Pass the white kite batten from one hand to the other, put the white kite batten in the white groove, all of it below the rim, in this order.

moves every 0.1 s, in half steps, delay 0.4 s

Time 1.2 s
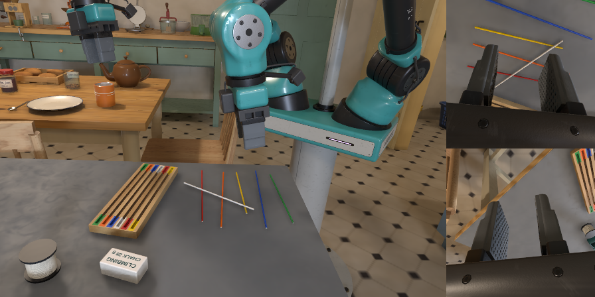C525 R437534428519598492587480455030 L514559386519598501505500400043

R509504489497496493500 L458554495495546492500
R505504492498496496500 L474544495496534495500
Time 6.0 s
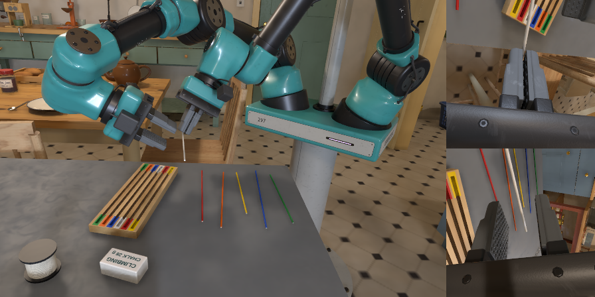C525 R480561392585551513550414507030 L483563410458583462414450487001

R522516502
R518512502
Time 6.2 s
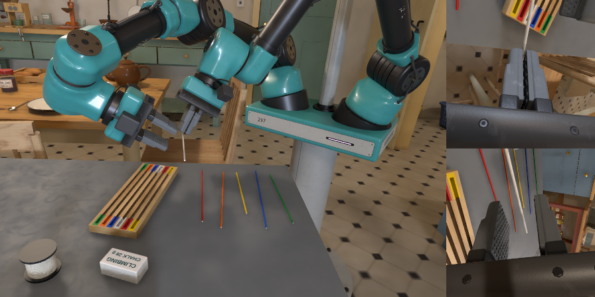C525 R482562392586550513549413507020 L483563410458583462414450487001

R512508500
R507504500
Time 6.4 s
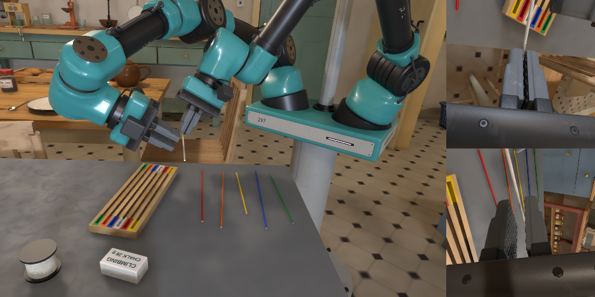C525 R485564392586550513549413507012 L483563410458583462414450487001

hold
hold
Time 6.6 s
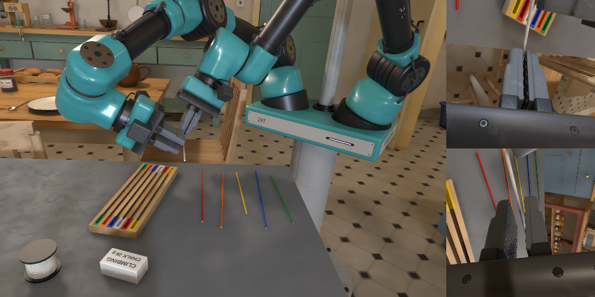C525 R487566392586550513549413507012 L483563410458583462414450487001

R500500500500500500488
hold
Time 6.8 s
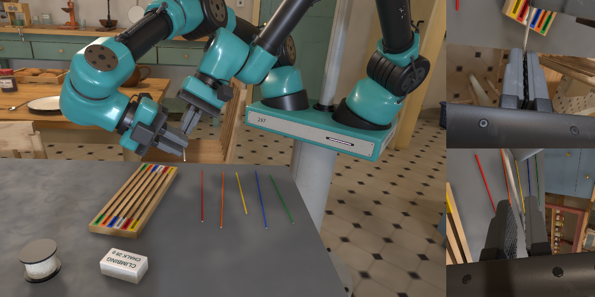C525 R487566392586550513549413507012 L483563410458582462414450487001

hold
hold
hold
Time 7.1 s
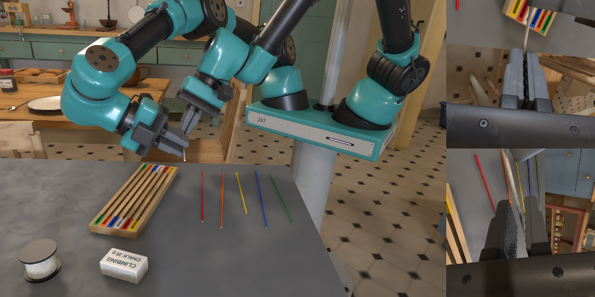C525 R488566392586550513549413507012 L483563410458582462414450487001

hold
L500500500500500500511
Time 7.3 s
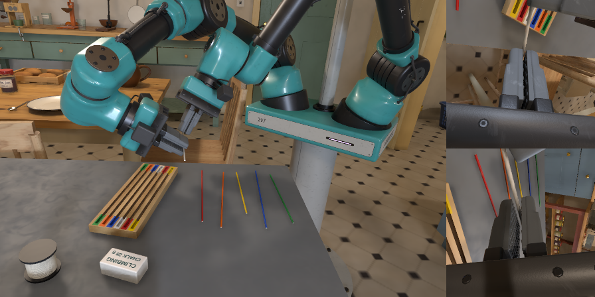C525 R488566392586550513549413507003 L483563410458582462414450487001

hold
hold
hold
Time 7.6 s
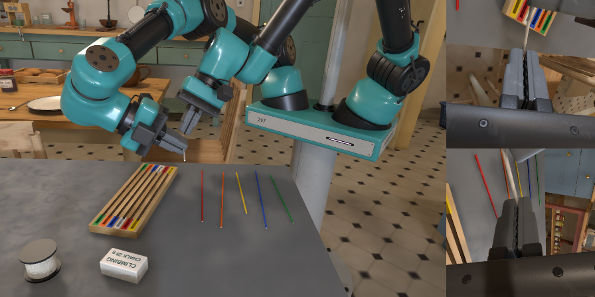C525 R488566392586550513549413507002 L483563410458583462414450487001

L502494504500500500511
L509484508
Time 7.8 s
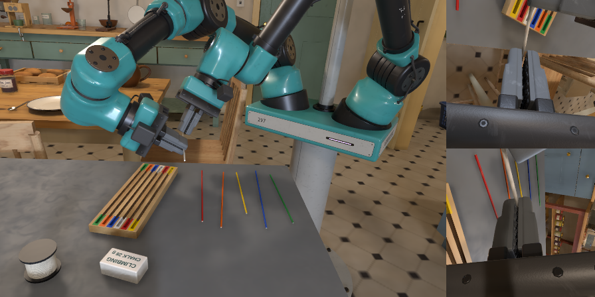C525 R488566392586550513549413507002 L483563410458583462414450487012

R496502495500502504500 L520470510501500498500
R489502488498504511500 L533458507502498494500
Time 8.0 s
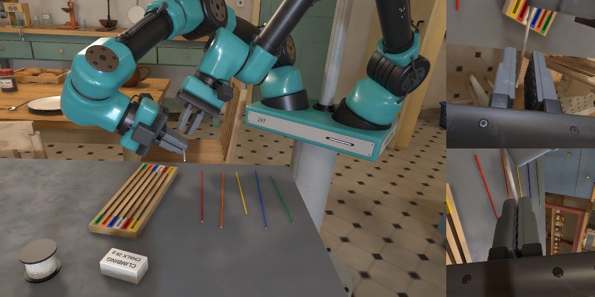C525 R488566392586550513549413507002 L483563410458583462414450487012

R476502478498506522500 L554448497502498489500
R463502464495510537500 L574442481504496486500
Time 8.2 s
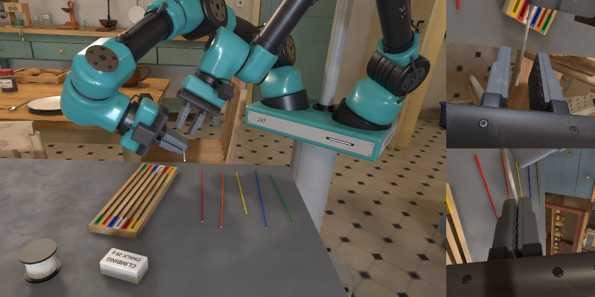C525 R488566392586550513549413507002 L484562411458582462414450487023

R459502457496514547500 L588442466505494484500
R455500455497516553500 L591448459505496484500
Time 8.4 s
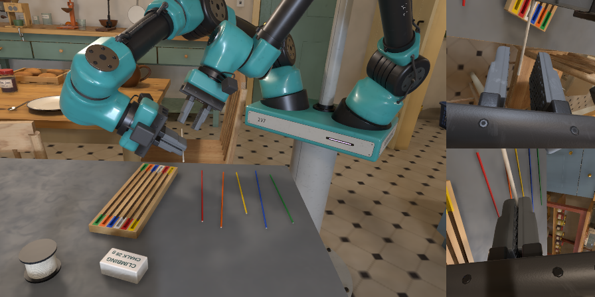C525 R486566391584553512553415507002 L488557412460583463413452486023

R455500455499516554500 L586454458505496484500
R455500459499516554500 L578458464504496486500
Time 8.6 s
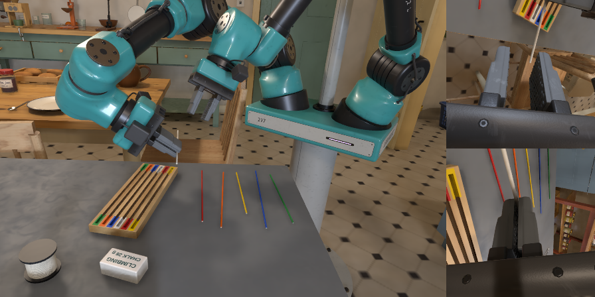C525 R483567387577564508563423506002 L495551410464586463411456485023

R457504463500516555500 L561466472502496489500
R460508467503516554500 L538478482
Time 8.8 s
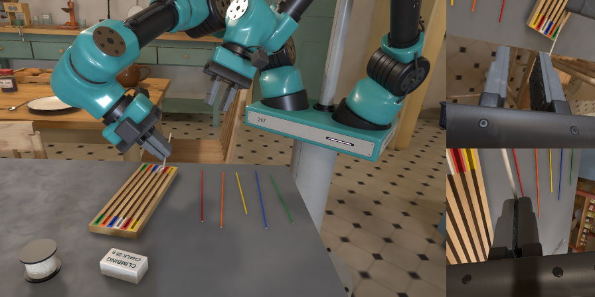C525 R478567383564577503577436503002 L505545405469588465409462482023

R465514470504514550500 L521488490
R472522477504512545500 L507494497501500498500
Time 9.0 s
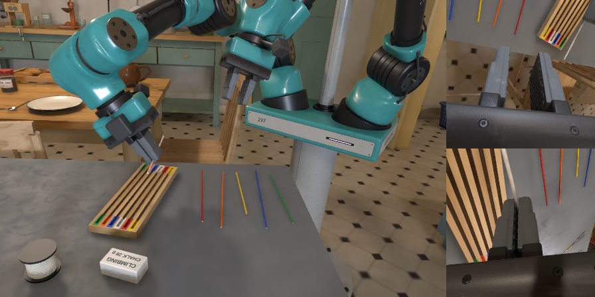C525 R473567378547588500588453498002 L514540401474590466408466481023

R481526485502510537500
R491522492501506524500 L500500500
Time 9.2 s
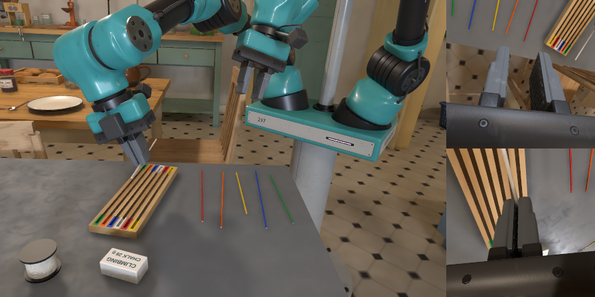C525 R468568374529596498596471492002 L518538399476591466407468480023

R497514498501504513500
R500506500
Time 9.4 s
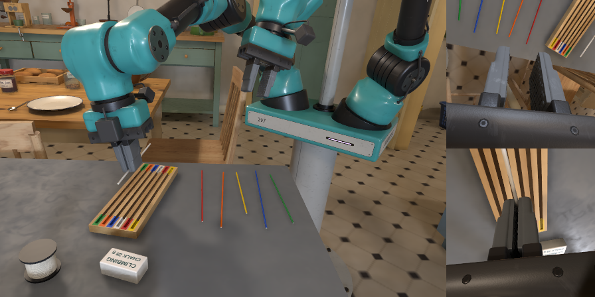C525 R465570372512599499599488488002 L519537399477591466407469480023

hold
hold
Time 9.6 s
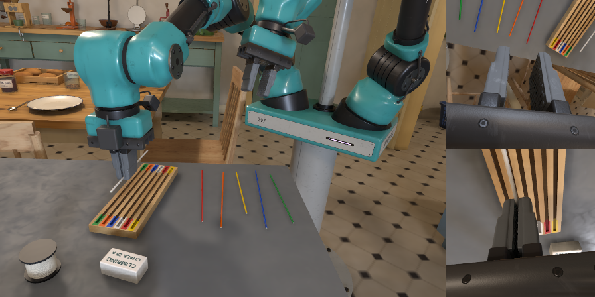C525 R464573371502600499599498485002 L519537399477591466407469479023

R508508498
R517518499
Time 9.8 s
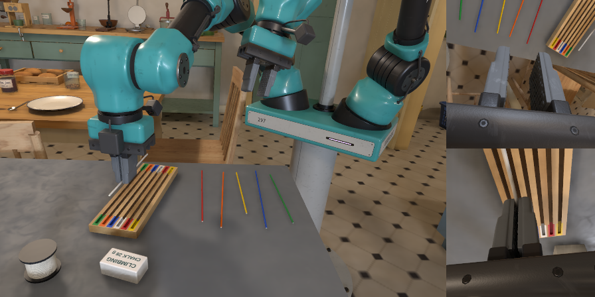C525 R464573371500600500599500484002 L519537399477591466407469479023

R522524500502500501500
R520528499
R516528498
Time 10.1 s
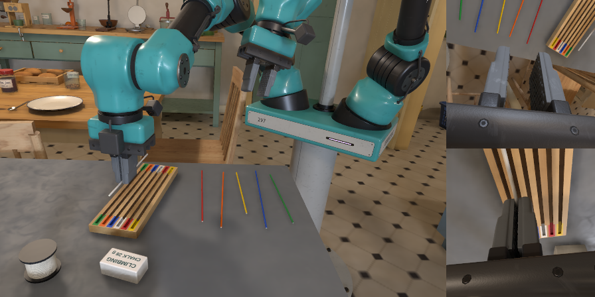C525 R464574371500600499599500484002 L519537399477591466407469479023

R508524498
R504514498
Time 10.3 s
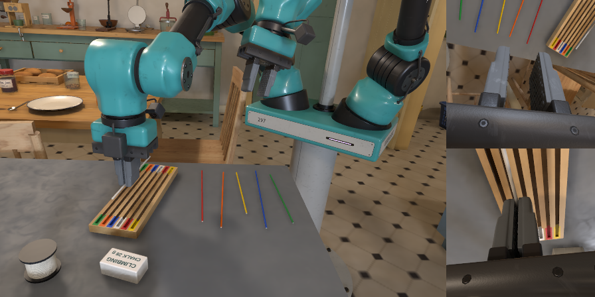C525 R466576371500600500599500484002 L519537399477591466407469479023

R503510499
hold
